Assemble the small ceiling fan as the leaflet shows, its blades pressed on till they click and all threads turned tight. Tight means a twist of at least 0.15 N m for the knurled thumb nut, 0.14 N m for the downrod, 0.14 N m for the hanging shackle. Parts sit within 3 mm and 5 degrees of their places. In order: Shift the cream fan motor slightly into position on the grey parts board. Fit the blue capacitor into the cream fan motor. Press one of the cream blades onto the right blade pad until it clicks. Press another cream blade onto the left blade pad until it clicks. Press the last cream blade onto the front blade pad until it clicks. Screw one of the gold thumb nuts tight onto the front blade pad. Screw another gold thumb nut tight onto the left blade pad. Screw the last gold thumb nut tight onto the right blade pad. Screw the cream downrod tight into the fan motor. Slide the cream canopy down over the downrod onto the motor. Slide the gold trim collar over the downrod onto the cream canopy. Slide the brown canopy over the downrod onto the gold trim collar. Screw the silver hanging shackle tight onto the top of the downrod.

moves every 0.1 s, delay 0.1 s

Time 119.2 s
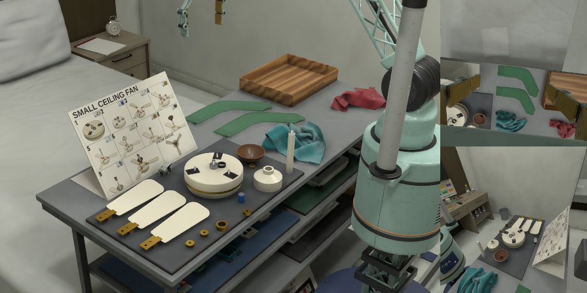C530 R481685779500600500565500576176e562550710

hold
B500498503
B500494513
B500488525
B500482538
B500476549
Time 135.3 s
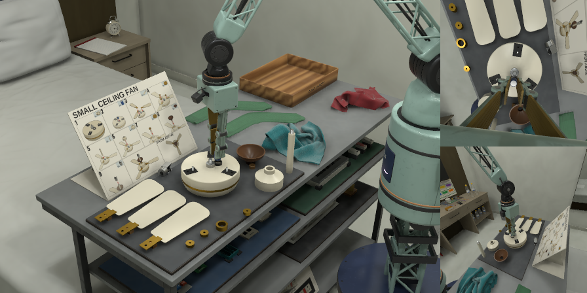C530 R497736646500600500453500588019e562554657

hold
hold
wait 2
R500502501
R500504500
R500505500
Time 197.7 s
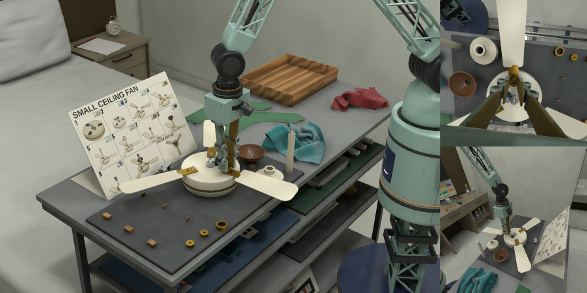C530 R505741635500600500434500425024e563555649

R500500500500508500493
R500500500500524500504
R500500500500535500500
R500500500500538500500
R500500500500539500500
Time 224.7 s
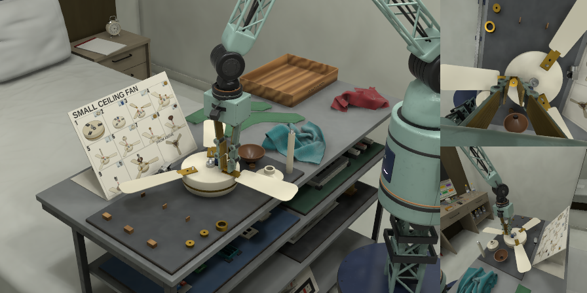C530 R505741635500600501430500571022e563555649

R499500500500539500500
R500500500500540501500
R499500500500540501500
R499500500500539500500
R499500500500539500500
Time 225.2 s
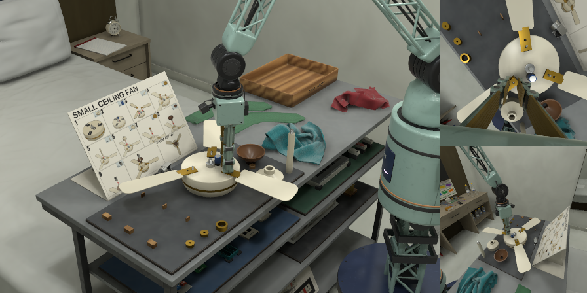C530 R505741635500600500499500600022e563555649

R499500500500539501500
R499500500501539501500
R499500500500540500500
R499500500500540500500
R499500500500539500500
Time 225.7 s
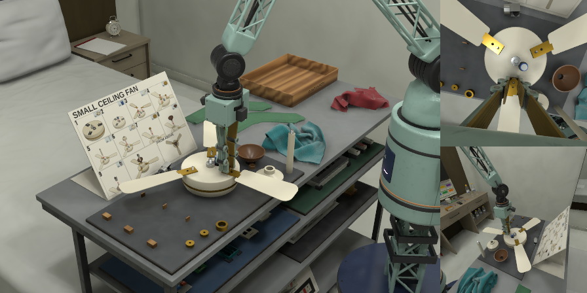C530 R505741635500600500568500573022e563555649

R499500500500538500500
R499500500500534501500
R499500500500530501500
R499500500500524500500
R499500500500518500500
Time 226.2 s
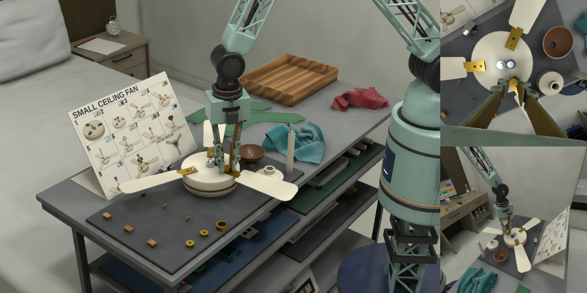C530 R505741635500600501598500518023e563555649

R500500500500513500500
R500500500500509501490
hold
R499500500500502500500
hold
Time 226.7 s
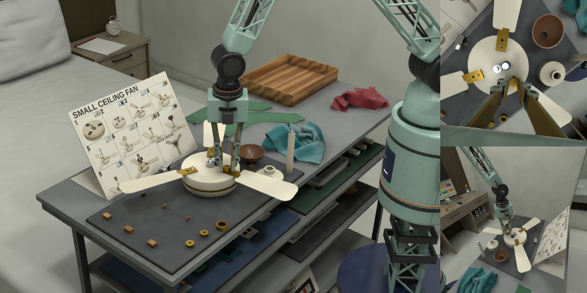C530 R505741635500600501600500502023e563555649

hold
hold
hold
R500500500500501500512
hold
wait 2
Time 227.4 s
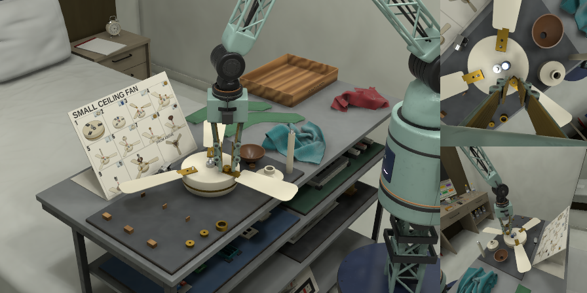C530 R504741635500600501600500501036e563555649

hold
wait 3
R500498500
R500495500
R499490499500499500500
R499487497500498500503
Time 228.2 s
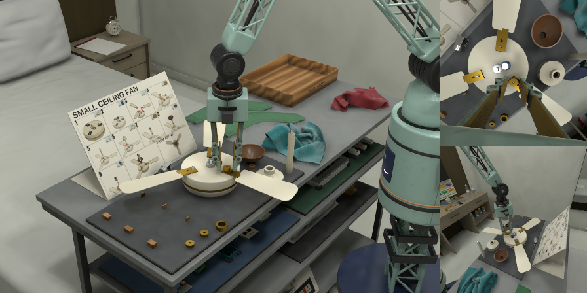C530 R505740635500600501600500501036e564554649

R498487492500493500500
R496488485500486500500
R492492476500478499500
R490496468500471499500
R488500462500467500500
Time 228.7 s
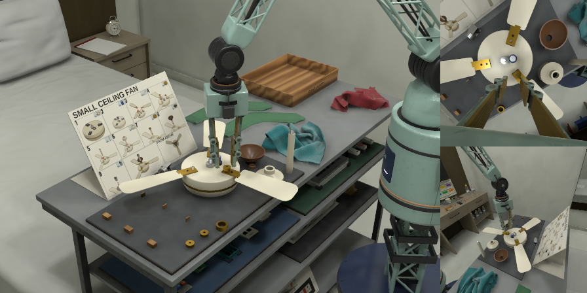C530 R502734626500600501596500527039e567553644

R488503459499464500500
R487506459499463500500
R487509460499463500500
R488511459498463501500
R488512460498464501500
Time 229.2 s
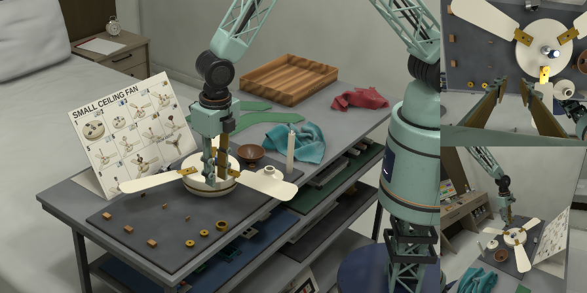C530 R496736604501600502556498583039e563561630

R488515461498464501500
R488518462498463501500
R489520465498465501500
R491520469498469501500
R492519475498475501500
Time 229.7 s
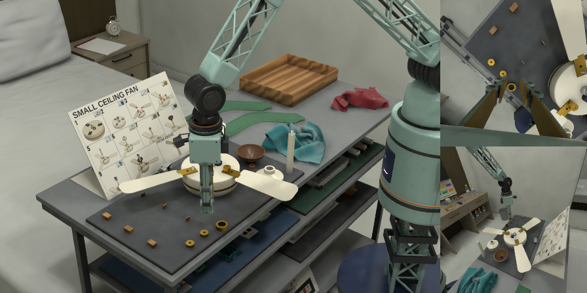C530 R490746583501600501490499600039e557573617

R494517482499482501500
R497513490499490501500
R499508496
R500503500498500501500
hold
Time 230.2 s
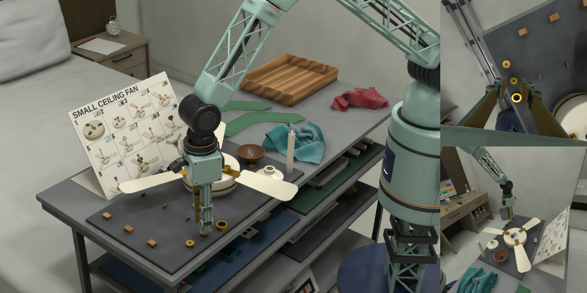C530 R488753576501600501467499594039e555578613

R500501500
hold
hold
hold
R502505501
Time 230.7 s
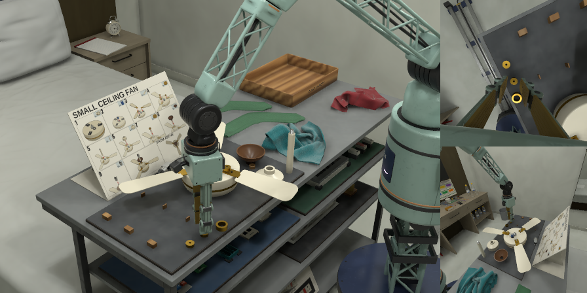C530 R488753576500600500467500595039e555578613

R503511502
R502515502
R501514501
R500510500
R499506499
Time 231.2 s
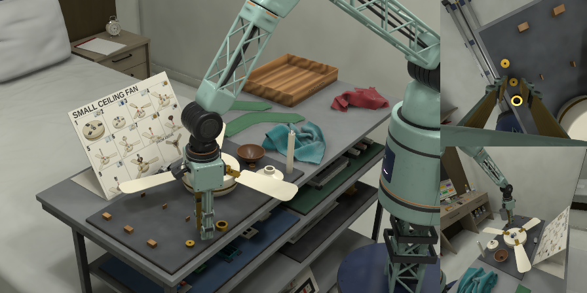C530 R489759577500600500467500595039e552582612

hold
R500501500
hold
hold
R500500500500499500471
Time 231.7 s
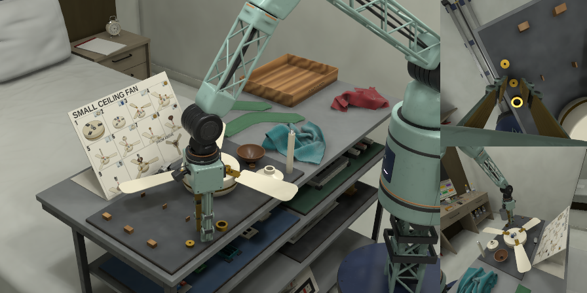C530 R488760577500600500467500595039e552582612

hold
hold
hold
hold
hold
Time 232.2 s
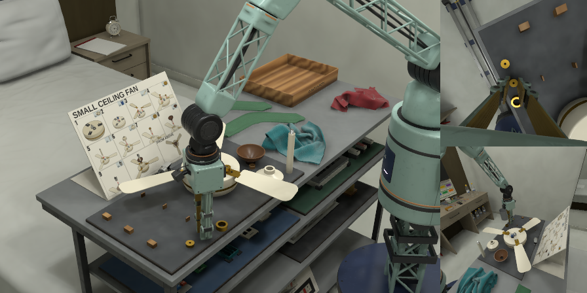C530 R489760577500600500467500594023e552582612

hold
R500498500
R500495500
R500490501
R500486502500498500500
R500483505500492500500
